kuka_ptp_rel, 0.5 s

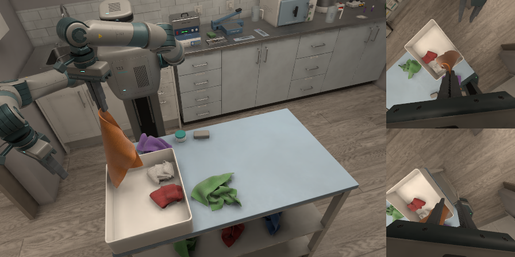R joints 110 30 -95 53 -71 107 -112, 727 -298 1135, -10 10 -99, -67 -74 0, 39. L joints 123 -8 -88 47 117 -109 29, 608 -110 1277, 0 0 -100, -53 -85 0, 3. Torso joints 664. Base. Camera 1365 52 1761, -74 14 -66, 26 96 -7

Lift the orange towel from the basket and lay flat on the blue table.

R: PTP_REL {A1 2.58, A2 10.07, A3 1.79, A4 15.66, A5 9.09, A6 -2.03, A7 24.77}
R: GRIP(36.3)
L: PTP_REL {A1 6.28, A2 1.31, A3 -2.35, A4 -3.95, A5 4.97, A6 -4.65, A7 -18.71}
L: GRIP(2.6)
